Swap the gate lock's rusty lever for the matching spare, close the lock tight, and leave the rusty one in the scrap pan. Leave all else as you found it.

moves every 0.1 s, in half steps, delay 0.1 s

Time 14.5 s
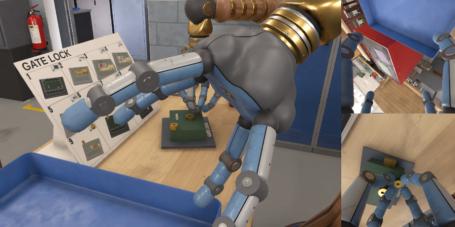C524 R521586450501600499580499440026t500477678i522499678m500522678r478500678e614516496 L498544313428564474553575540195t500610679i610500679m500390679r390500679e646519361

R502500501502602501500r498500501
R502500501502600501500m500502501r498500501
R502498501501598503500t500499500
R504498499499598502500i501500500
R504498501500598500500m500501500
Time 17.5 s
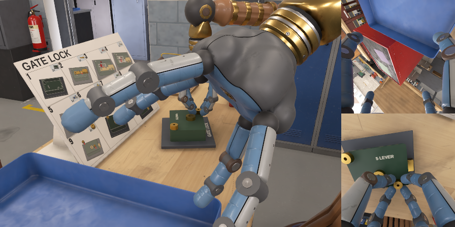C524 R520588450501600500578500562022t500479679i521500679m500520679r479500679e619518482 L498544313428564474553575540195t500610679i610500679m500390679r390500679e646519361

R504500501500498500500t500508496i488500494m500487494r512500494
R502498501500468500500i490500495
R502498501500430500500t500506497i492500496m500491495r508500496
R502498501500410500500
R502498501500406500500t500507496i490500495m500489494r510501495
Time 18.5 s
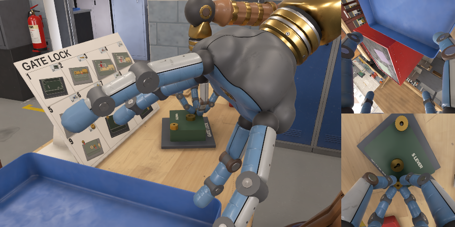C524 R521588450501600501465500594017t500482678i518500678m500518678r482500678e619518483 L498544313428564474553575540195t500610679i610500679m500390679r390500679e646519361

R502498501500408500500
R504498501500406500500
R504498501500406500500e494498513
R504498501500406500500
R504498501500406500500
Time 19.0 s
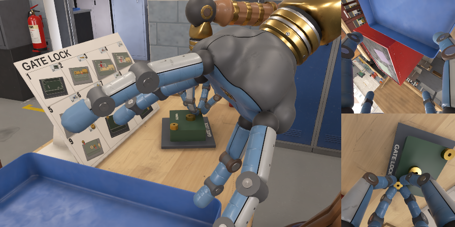C524 R520588450500600501405500531017t500482678i518500678m500518678r482500678e619518485 L498544313428564474553575540195t500610679i610500679m500390679r390500679e646519361

R502498501500406500500 L504498501
R502498501500408500500
R504498501500408500500
R504498501500406500500
R502498501501406498500
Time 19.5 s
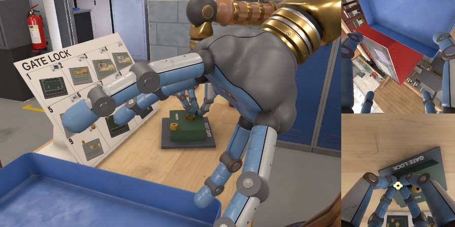C524 R521588450499600500417499444017t500482678i518500678m500518678r482500678e619518486 L498544313428564474553575540195t500610679i610500679m500390679r390500679e647519361

R502498501501406498500e487498519
R503498503500404500500
R503498503500404500500
R502498501500402500500
R502498501500402500500e489494521
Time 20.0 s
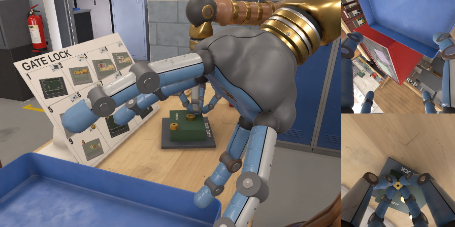C524 R521588449500600500494500400017t500482678i518500677m500517678r482500678e617518489 L498544313428564474553575540195t500610679i610500679m500390679r390500679e647519361

R503498503500402500500
R501498503500400500500
R501498503500398500500e482492534
R501498503498398499500
R501498503498396499500
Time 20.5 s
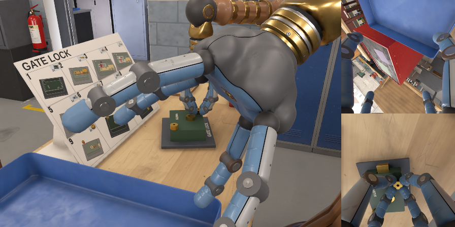C524 R521588450500600500579500438017t500482678i518500678m500517678r482500678e614516497 L498544313428564474553575540195t500610679i610500679m500390679r390500679e647519361

R502498501500392500500
R502498501500418500500t500509495r511500494
R502498501498464499500
hold
hold
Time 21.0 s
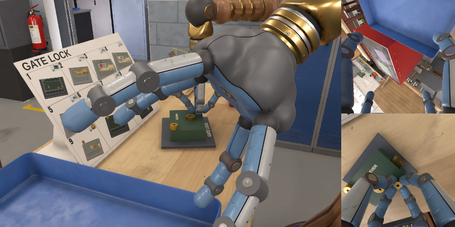C524 R521588450500600500600500501016t500482678i518500678m500517678r482500678e609513505 L498544313428564474553575540195t500610679i610500679m500390679r390500679e647519361

Rt500505497i493499497m501492496r507500497
R502498501500500500500
Rt500503498i497500498m500496498r503500498
R502498501t500501500i500500499m499500500r500500499
R502496501t500499500i501500500m500501500r499500500
R502494501t500499500i501500500m500501500r499500500
R502492501499530502500t500498500i502500500m500502500r498500500
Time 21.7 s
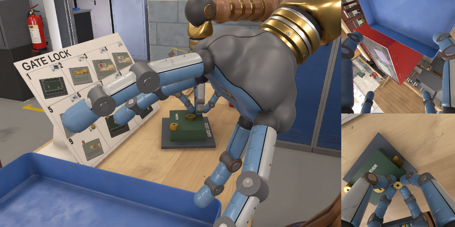C524 R521588450501600500600499501020t500480678i520500678m500519679r480500678e609513505 L498544313428564474553575540195t500610679i610500679m500390679r390500679e647519361

R502492501499576502500t500497500i503500500m500503500r497500500
R504494501500602500500t500497500i503500500m500503499
R504498499500604500500t500498500i503500500m500503500r498500500
R502500501502602501500t500498500m500503500r498500500
R502500501502602501500i502500501r498500501
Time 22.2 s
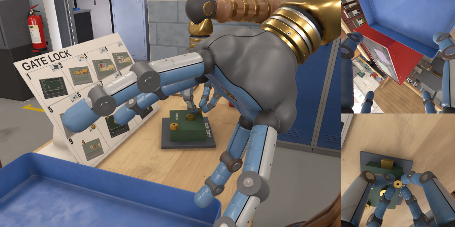C524 R521586450500600499572499431027t500477678i523500678m500523678r477500678e616517493 L498544313428564474552575540195t500610679i610500679m500390679r390500679e647519361

R502500501502602501500t500498501i502500501r498500501
R502498501500600500500m500501501
R502498501500598500500t500499500
R502498501500596500500m500501500r499500500
R504500501500596500500
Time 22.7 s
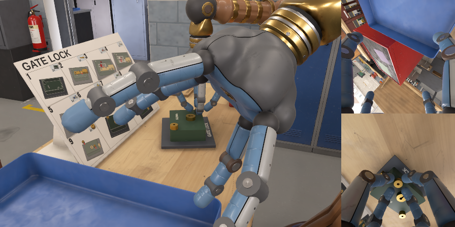C524 R520586450500600500484500401032t500474679i525500679m500525679r475500679e618518487 L498544313428564474553575540195t500610679i610500679m500390679r390500679e647519361

R502500501500596500500
R502498501500594500500
R501498503500594500500e495498503
R502498501500594500500
R501498503500594500500
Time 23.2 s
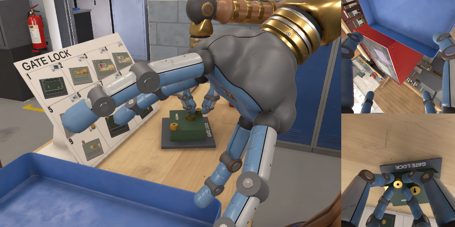C524 R521587450500600500412500453032t500474679i525500679m500526679r474500679e619518486 L498544313428564474553575540195t500610679i610500679m500390679r390500679e647519361

R502500501500592500500
R502500501500592500500
R504498501500594500500
R504498501500594500500
R502498501500592500500
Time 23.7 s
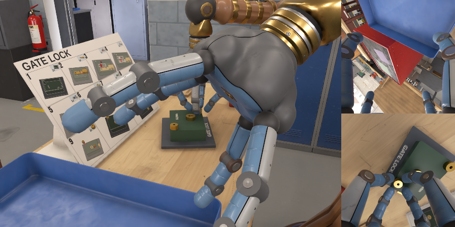C524 R521586450500600501408500540032t500474679i525500679m500526679r474500679e619518484 L498544313428564474553575540195t500610679i610500679m500390679r390500679e647519361

R502500501500592500500
R502500501499594502500
R502498501499594502500
R502498501500592500500
R502500501500592500500
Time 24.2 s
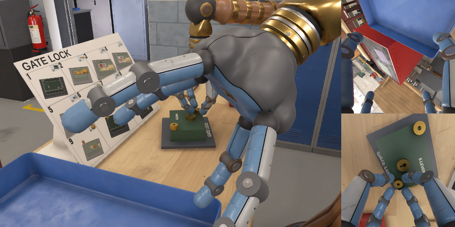C524 R521587450501600500475500597032t500474679i525500679m500526679r474500679e619518482 L498544313428564474553575540195t500610679i610500679m500390679r390500679e647519361

R501502503500594500500
R501502503500594500500t500501500m500499500r501500500
R501504503502592501500t500502499i496500498m500496498r504500498
R504504501502592501500t500501500i499500500m500499500r501500500
R504504501499576502500t500504501i496500501m500496501r504500501
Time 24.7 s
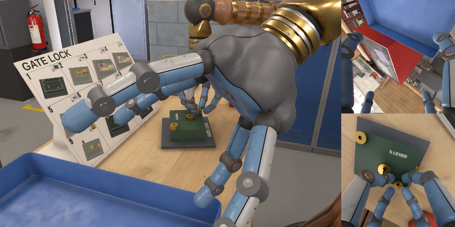C524 R520588450501600500560499580029t500475678i524500678m500524678r476500678e620518481 L498544313428564474553575540195t500610679i610500679m500390679r390500679e647519361

R502502501499538502500i497500501
Rt500505500i495500500m500495500r505500500
Rt500503499i495500498m500495498r505500498
Rt500507496i490500495m500490495r510500495
Rt500510494i486500492m500486492r515500492
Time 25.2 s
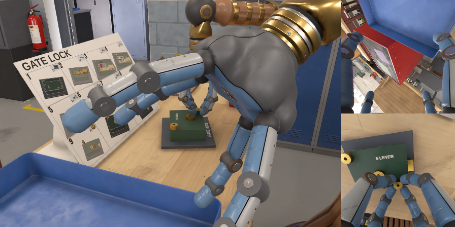C524 R520588450500600500578500562020t500480679i519500679m500519679r481500679e620518481 L498544313428564474553575540195t500610679i610500679m500390679r390500679e647519361

R504498501500482500500
R504498501500444500500i487500493e492498510
R502498501500416500500
R501496503500408500500t500508496
R502496501500406500500
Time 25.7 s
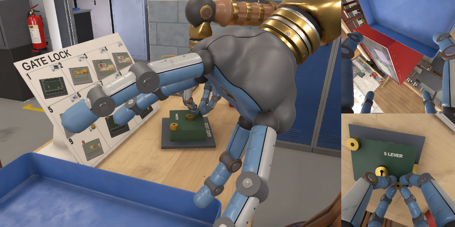C524 R521588450500600500542500591017t500482678i518500678m500518678r482500678e620518482 L498544313428564474553575540195t500610679i610500679m500390679r390500679e647519362

R502498501500406500500
R502498501500406500500
R502496501500406500500
R502498501500406500500
R502498501500408500500
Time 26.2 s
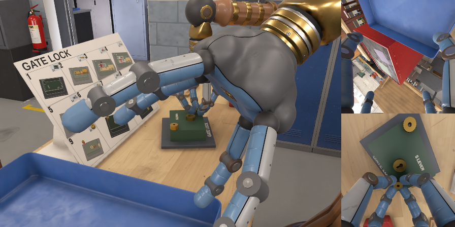C524 R521588450500600501455500589017t500482678i518500678m500518678r482500678e619518483 L498544313428564474553575540195t500610679i610500679m500390679r390500679e647519362

R504496501500408500500
R504498501500406500500
R502498501500406500500e492498512
R502496501500406500500
R504498501500406500500
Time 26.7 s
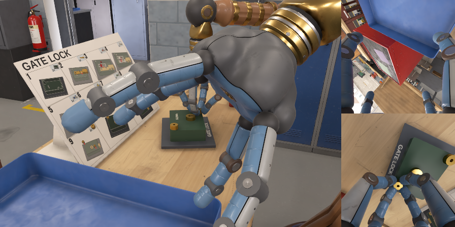C524 R520588450500600501402499520017t500482678i518500678m500518678r482500678e619518484 L498544313428564474553575540195t500610679i610500679m500390679r390500679e647519361

R502498501500408500500
R502498501501408498500
R504498501500406500500
R504498501500406500500
R502498501500406500500e490498516
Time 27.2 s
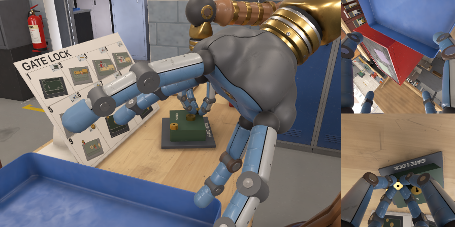C524 R521588450499600500423500436017t500482678i518500678m500518678r482500678e619518486 L498544313428564474553575540195t500610679i610500679m500390679r390500679e647519361

R502498501500404500500
R504496501500404500500
R504498501500404500500
R502498501500402500500
R502496501500402500500e486496523
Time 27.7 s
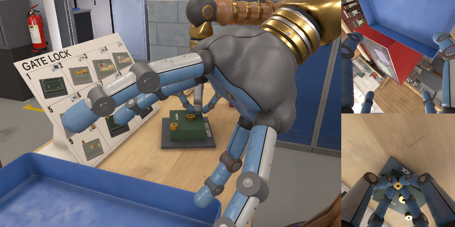C524 R521588450500600500505500400017t500482678i518500678m500518678r482500678e618517489 L498544313428564474553575540195t500610679i610500679m500390679r390500679e647519361

R504498501500402500500
R501498503500402500500
R502498501500400500500e480490533
R502498501500398500500
R502498501498396499500
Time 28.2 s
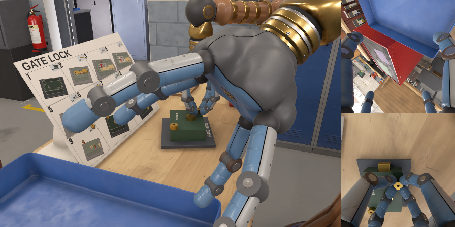C524 R521588450500600500585500447017t500482678i518500678m500518678r482500678e614516497 L498544313428564474553575540195t500610679i610500679m500390679r390500679e647519361

R502498501498402499500
R503498503500440500500
R504498501500480500500
hold
hold
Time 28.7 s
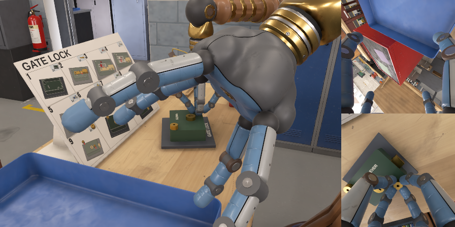C524 R521588450500600500600500502017t500482678i518500678m500518678r482500678e610514503 L498544313428564474553575540195t500610679i610500679m500390679r390500679e647519361

R502496501t500504498i493500497m500494497r507500497
Rt500501500i500501500m499500500r501500500
R502494501t500499500i501500500m500501500r499500500
R502492501500508500500t500498500i501500500m500501500r499500500
R502492501500546500500t500498499i502500499m500502499r498500499
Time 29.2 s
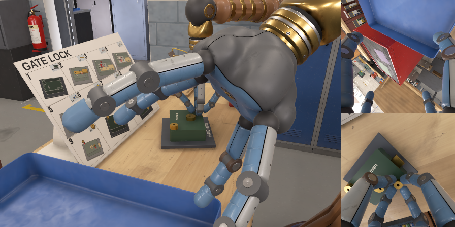C524 R520587450500600500600500499021t500480678i520500679m500520678r480500679e610514503 L498544313428564474553575540195t500610679i610500679m500390679r390500679e647519361

R502494501500586500500t500497499i503500499m500502499r498500499
R504496501500602500500t500497500i504500500m500504500r497500500
R504498501500602500500t500497501r496500501
R503500499502600501500t500498501i503500501m500503501r496500500
R502500501502598501500t500498501m500502501r497500500
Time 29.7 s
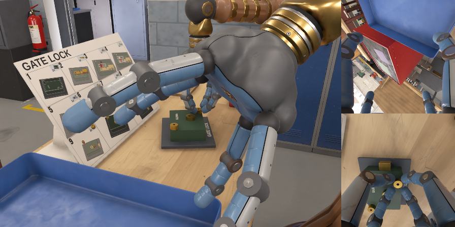C524 R521587449500600499560499420029t500476679i524500678m500524678r476500679e616517492 L498544313428564474553575540195t500610679i610500679m500390679r390500679e647519361

R501498503502598501500
R502498501500598500500t500499500
R502498501499598502500
R504500501502596501500
R504500501502596501500m500501500
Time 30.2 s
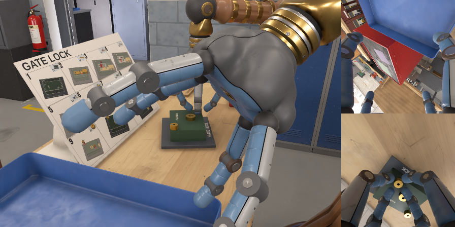C524 R521587450500600500471500404031t500474679i525500678m500525679r474500679e618518487 L498544313428564474553575540195t500610679i610500679m500390679r390500679e647519361

R502498501500596500500e496500501
R502498501500594500500
R501498503500594500500
R502500501500594500500
R502498501500592500500
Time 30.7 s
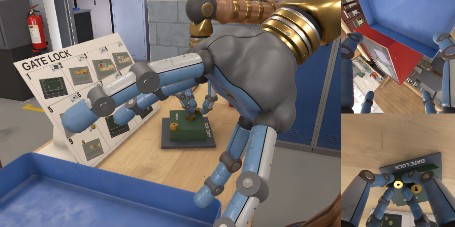C524 R521587450500600501406500465032t500474679i525500678m500526679r474500679e619518485 L498544313428564474553575540195t500610679i610500679m500390679r390500679e647519361

R502498501499592502500
R502498501499594502500
R502500501500594500500
R502500501500592500500
R502498501500592500500
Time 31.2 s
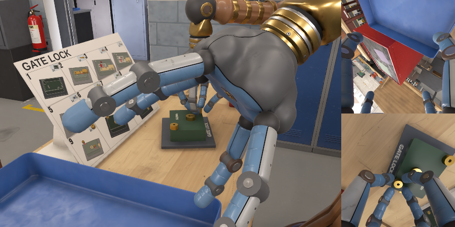C524 R520587450500600501414500551032t500474679i525500678m500526679r474500679e619518483 L498544313428564474553575540195t500610679i610500679m500390679r390500679e647519361

R504498501500594500500
R502498501499594502500
R502500501499592502500
R501500503500592500500
R501500503500594500500
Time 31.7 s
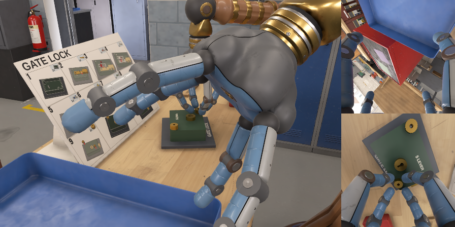C524 R521587450501600500487500599032t500474679i525500678m500526679r474500679e619518482 L498544313428564474553575540195t500610679i610500679m500390679r390500679e647519361

R502500501500594500500
R504504501500592500500
R502504501500592500500t500503499i496500498m500495498r504500498
R502504501499592502500t500501500i499500500m500498500r501500500e499500504
R501502503499568502500t500504501i497500501m500496501r503500501
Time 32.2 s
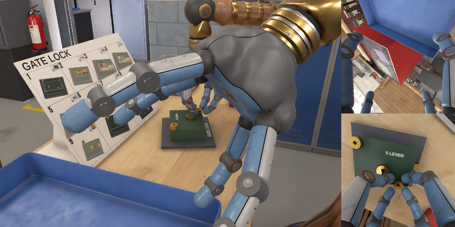C524 R521588449500600500569500572028t500476678i523500678m500523678r476500678e620518482 L498544313428564474553575540195t500610679i610500679m500390679r390500679e647519361

R503500503500530500500i498500501r502500501
Rt500505500i496500500m500495500r504500500
R502500501t500502499i497500499m500497499r503500499
Rt500505497i493500497m500493496r507500497
Rt500508496i489500495m500489494r511500495
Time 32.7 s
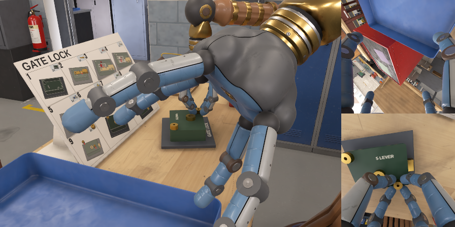C524 R521588450501600500578500563020t500480679i520500678m500519678r480500678e620518482 L498544313428564474553575540195t500610679i610500679m500390679r390500679e647519361

Rt500510495i487500493m500486493r513500493
Rm500487493
R502498501500476500500
R502498501500438500500
R504498501500412500500
R504498501500406500500
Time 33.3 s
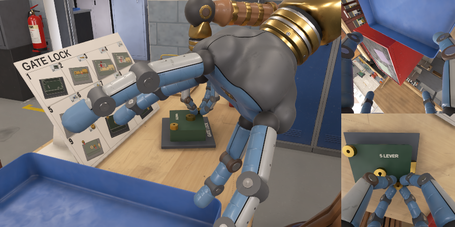C524 R520588450501600500555500584017t500482678i518501678m499518678r482499677e619518482 L498544313428564474553575540195t500610679i610500679m500390679r390500679e647519362

R504498501500406500500
R504498501500406500500
R502498501500406500500
R502498501500408500500i488498494m502488494r511502494
R504498501500408500500
